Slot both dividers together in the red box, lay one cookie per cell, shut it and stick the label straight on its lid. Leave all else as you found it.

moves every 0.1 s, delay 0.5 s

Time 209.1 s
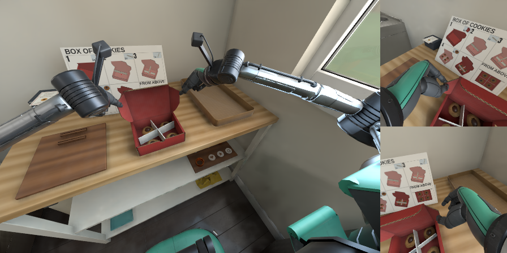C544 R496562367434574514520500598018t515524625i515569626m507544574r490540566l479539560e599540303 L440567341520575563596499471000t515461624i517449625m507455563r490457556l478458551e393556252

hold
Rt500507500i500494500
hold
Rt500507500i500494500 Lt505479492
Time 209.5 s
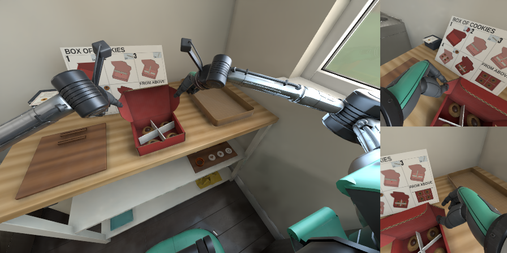C544 R492565367435575515523500597018t515524625i515569626m507544574r490540566l479539560e597541305 L440567341520575563596499471000t515461624i517449625m507455563r490457556l478458551e393555252

Rt500505500i500493500
Rt500505500i500494500
Rt500505500i501493500
Rt500505500i501493500
Rt500506500i501493500
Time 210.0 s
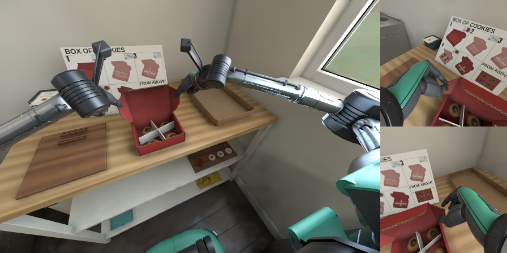C544 R492565367435575515523500597009t515530625i516564626m507544574r490540566l479539560e597541305 L440567341520575563596499471000t515461624i517449625m507455563r490457556l478458551e393556252

Rt500506500
Rt500502499i500496499
Rt501509496i502488496m500500498r500500499l500500499
Rt502517492i504479491m500500497r500500497l500500497
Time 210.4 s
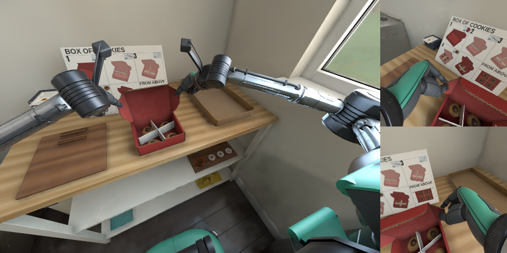C544 R492565367435575515523500597000t515536625i516557626m507544574r490540566l479539560e597541305 L440567341520575563596499471000t515461624i517449625m507455563r490457556l478458551e393556252

Rt503523490i505476489m500500497l501500497
Rm500500497r500500497
Rm500500497r500500497l501501497
Rm500500497
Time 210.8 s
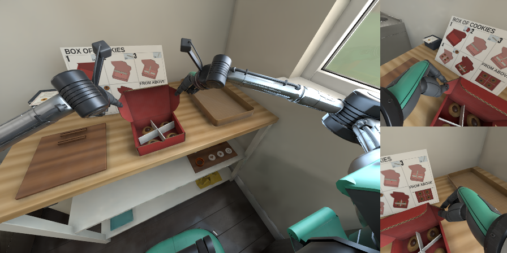C544 R492565367435575515523500597000t515539625i516554626m507544574r490540566l479539560e597541305 L440567341520575563596499471000t515461624i517449625m507455563r490457556l478458551e393556252

Rm500500497r500500497l500500498
Rm500500497r500501497l500500498
hold
Rm500500497r500501498l500501498
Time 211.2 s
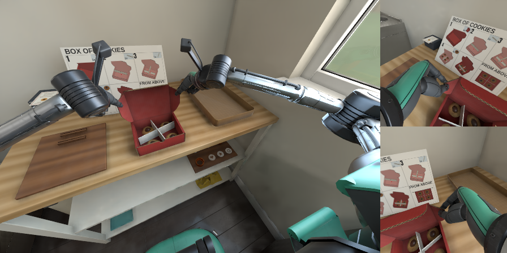C544 R492565367435575515523500597000t515539624i517551625m507544570r490540562l479539557e597541305 L440567341520575563596499471000t515461624i517449625m507455563r490457556l478458551e393555252

hold
hold
Rm500501498r500501499l500501499
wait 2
Rr499501499
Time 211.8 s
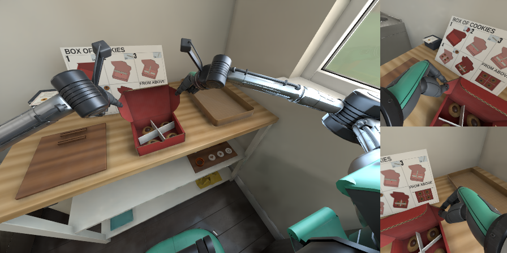C544 R492565367435575515523500597000t515539624i517551626m507544564r490541557l478540552e597541305 L440567341520575563596499471000t515461624i517449625m507455563r490457556l478458551e393555252

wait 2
R500499498499508500500 L502500499501496500500
R499499495499517500500 L503500498502493500500
R498499493499520502500 L504500498502491499500e508499510
R497499493499520503500 L505499498501490497500
R497500492498517504500 L507499498501491496500
R495500490498514504500 L508500499502493496500
R494500490498508504500e488498506 L509500500502496496500
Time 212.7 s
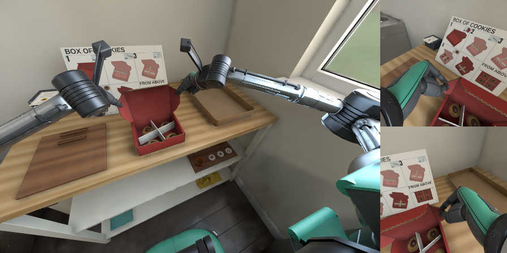C544 R492565367436575520530501595000t515540624i517551626m507545562r489542556l478541551e594541306 L441567341518575564597499475000t515461624i517449625m507455563r490457556l478458551e394556254

R492500491497503504500e494498503 L510500500502499495500
R491499493497498504500 L510500502502501495500
R490500493498496505500 L511500503502503496500
R489500495499496505500 L511499504502504496500t501478490
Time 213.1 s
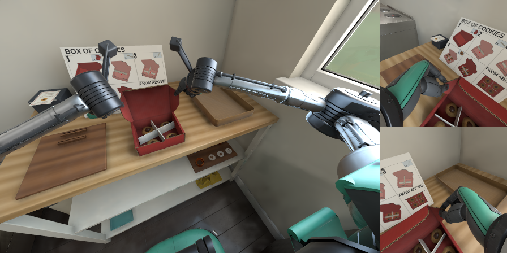C544 R491565365440572534554505584000t514540624i517552626m507545562r489542556l478541551e588543310 L443567341512573568599495488000t516461624i517449625m507455563r490457556l478458551e398557258

R489500496498498504500 L510499505503504495500
R491500497498499503500
L505500502
Lt498477490
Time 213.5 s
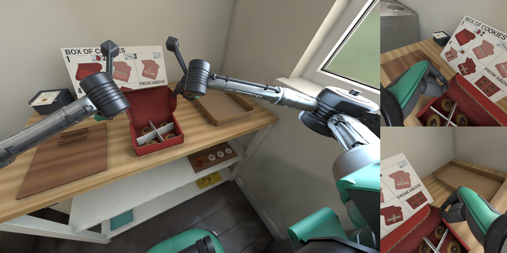C544 R489565362437570534556510582000t515540624i516552626m507545562r489542556l478541551e587543311 L446567341515570570599489490000t518462625i517448626m507455563r490457556l478458551e400558259

hold
hold
R492502493500505498500t501521491r500501500l500501500 L509501502499498501500t497478491
R490503489501512496500 L512503501498493504500
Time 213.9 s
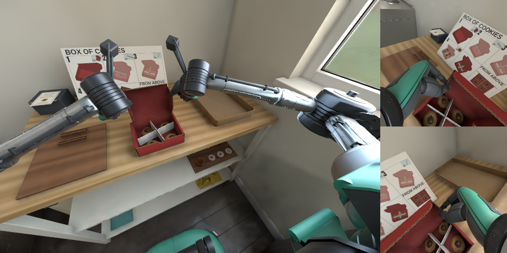C544 R486565362434568533556514582000t517540624i516554626m507545562r489542556l478541551e586544311 L448567343519567571598486488000t519463625i516447626m507455563r490457556l478458551e400559259

R492505486505511499500t500520492i505476489 L513505497502493505500
R496507485509506503500 L513508492508496504500t496479491i504523489
R500510481512502506500t499519492 L513512487513499505500
R502513480515499508500e511512493 L513515484515501507500i504523490
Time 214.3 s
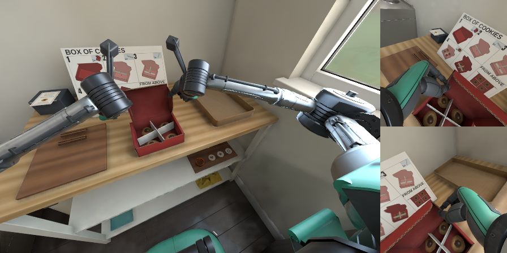C544 R486565361437569536559513580000t517539624i516554626m507545562r489543556l478542551e584544312 L448567343516568571599487490000t519464625i516447626m507455563r490457556l478458551e401559260

R503517479517498509500e513516491 L513518484517502508500t495480492e498518490
R503519479518497509500e512526488 L512521485518503508500e501526485
R503523480519496508500e513534483 L510525485518504509500e501532480
R503525483520494508500e515535478 L509527487519506510500e500531476
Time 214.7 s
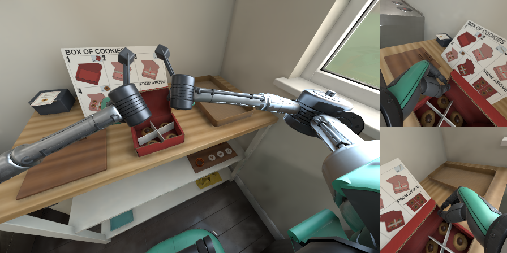C544 R486567356442562552569505572000t517539624i516554626m507545562r490543556l478542551e580547313 L451569339504561579600495499000t519463625i517446626m507455563r490457556l478458551e405561263

R504525485520493507500e517532476 L507528488518507512500e498529473
R505524487519492506500e517528475 L505527489517508512500t494480492e497525471
R504522490517492504500e515525474 L502524490513507511500e496520473
R504517493513493502500e514525471 L500519493509506508500e496514477
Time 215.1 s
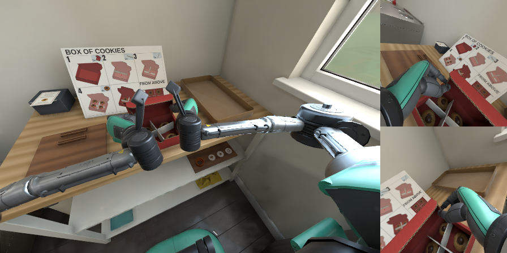C544 R490573349436539566569493572000t517539624i516554626m507545562r490543556l478542551e585557308 L454575332498539592600508499000t519464625i517446626m507455563r490457556l478458551e405570257

R502511496507496501500e510518478 L500512497505504505500e498510484
Re504508489 Le500507489
R498502498500498500500 L501503501
Le501505494
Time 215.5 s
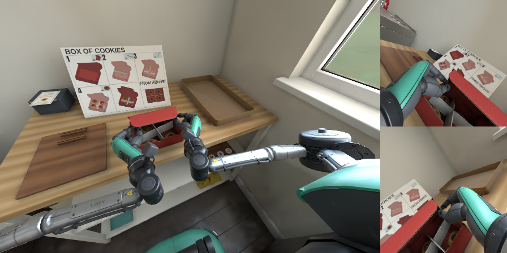C544 R493581345428515568564477573000t516539624i516554626m507545562r490543556l478542551e592568298 L456583327501516599597525495000t517464625i517446626m507455563r490457556l478458551e404580246

hold
hold
hold
R497501498495505507500t500519492i504478490e492515494 L501501502498504504500t496485494i503518492e496501493
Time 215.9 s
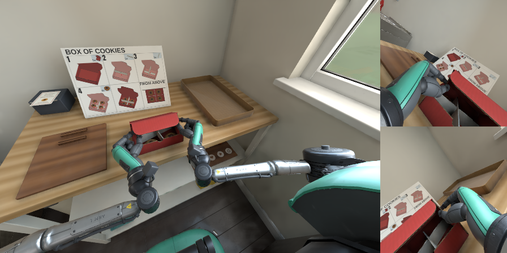C544 R494584344427510567563473573000t515539624i516553626m507545562r490543556l478542551e595574292 L455586326502511599595530494000t517464625i517446626m507455563r490457556l478458551e404584241

R498501498490511513500t500517493i504479491e482529488 L500501501497507507500t499495498i501506498e493501487
R498501498488514515500t500516494i504480492e477534485 L499501501496508508500t500501500i500499500
R499501498489514514500i503481492e476530485 L500500501496508508500i500499500
R500502499491511512500t501515495i503483493 L499500501496507508500t499501500i500499500
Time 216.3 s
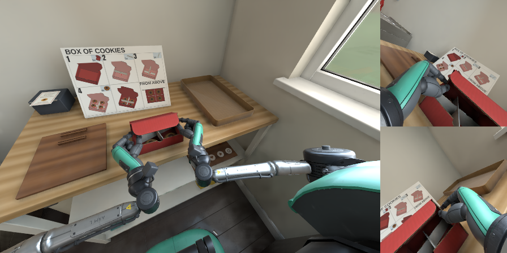C544 R494584344426510567563473573000t515539624i516553626m507545562r490543556l478542551e595573292 L455586325502511599595529494000t516464625i517446626m507455563r490457556l478458551e405585240

R500502499494508508500e483517490 L498500500496507508500t500502500i501499500
R500501500496506505500i501485494 L498499495494507507500t500505499i500494499m500500502r500501501l500501501
R500500500497504504500 L496498489492508507500t499509500i499487499m500501505r500500503
R500500500498502502500t501515494 L494496481489509507500t499513500i499482497m500501504r500502506l501502505
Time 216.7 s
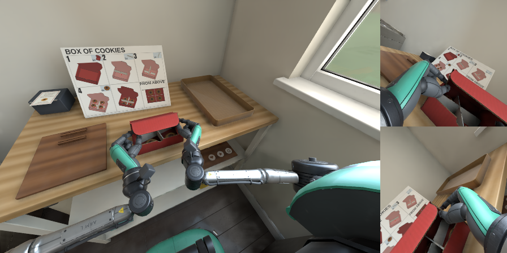C544 R494584344438507578578497562000t514539624i517552626m507545562r490543556l478542551e587586287 L455586326510516598591538485001t517466625i516444627m507455563r490457556l478458551e401583236

L490494480487510507500t499516500i499481498m500501507r500501503l501501504
L481494497487510508500t499511500i499490500m499500506r500503504
L473494520487511510500t500505500i500497501m499500505r500502504l500500502
L469493537486512511500i500502501e481461495
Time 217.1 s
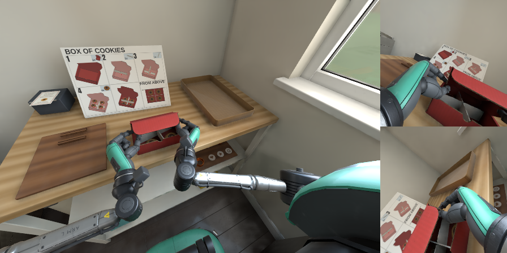C544 R495584344445506583583509555000t515539624i521551626m507545562r490543556l478542551e581591284 L455586323518525595584546472009t516471624i516437626m507456565r490457557l478459552e394578232

Rt502515495 L471490544483513512500m500500501l500500502e485462503
L478484543482513512500r500499501l500500502e491465513
L489477538481513512500r500499501
L504470529480511512500l500500502
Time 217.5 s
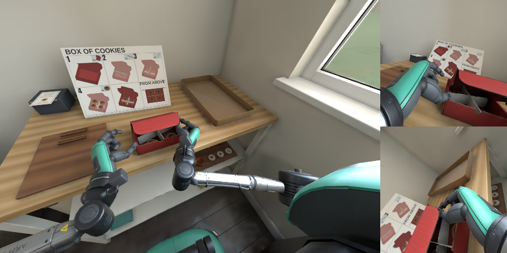C544 R494585344445507583584510554000t516539624i522551626m507545562r490543556l478542551e581591284 L448585322527545585573548451031t515485625i515420625m506457573r490460563l479460556e384566223

R500499500 L517465520479510511500r500500501l501500501
Rt503515494i498485493 L532466509478509511500
L542468500477508511500e520464547
L549476491477507512500e527466549
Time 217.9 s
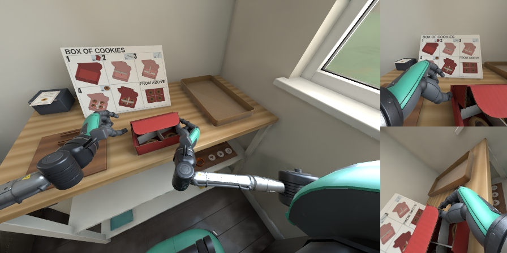C544 R495585344445507583584510554000t516539624i522551626m507545562r490543556l478542551e581591284 L439580339531570565553544428030t515485625i515422625m506457574r490460565l478461558e379551228

Rt502515495i496484493 L550486486477507512500e533470547
L547501485477507512500
L540510487478507512500
Rt505515495i501487495 L527518491482507510500
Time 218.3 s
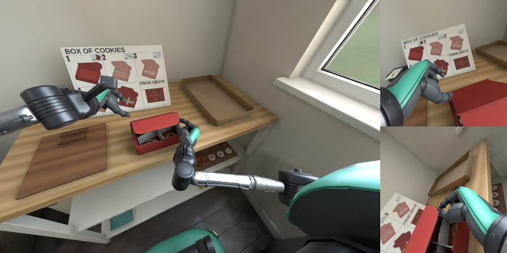C544 R494585344445507583584510554000t518539624i524551626m507545562r490543556l478542551e581591284 L450568343525590536537525411030t515485625i515422625m506457574r490460566l479461559e385537245

L514519496487505507500
L505513499493503504500
L501505500497501502500
hold
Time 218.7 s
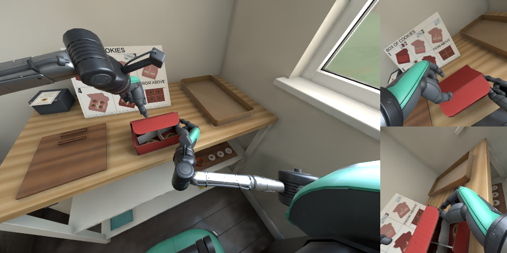C544 R494584344445506584584510554000t515538625i517551625m507545562r490543556l478542551e581591284 L468567336510599503526500403030t515485625i515422625m506457574r490460566l479461559e399528263

hold
L500500500
hold
hold
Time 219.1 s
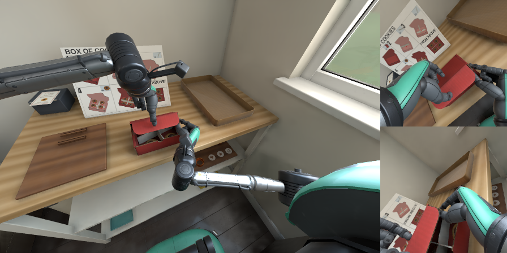C544 R494584344445507583584509554000t516538625i518551626m507545562r490543556l478542551e581591284 L472572334502599490521489403030t515485625i515422625m506457574r490460566l479461559e405528268

Rt503508498i501493498e499503495 L499503499500501500500
Rt500501500i500501500 L498505498
Rt500499500 L498505498500501500500
R500500500t500499500i499501500 L499504500
R503501497501497495500t500498500i500501500 L501503500
R506503493502493490500t500497500i500502500 L501503500
R509503490501491487500t500493500i499510500m500499504r500498503l501498502
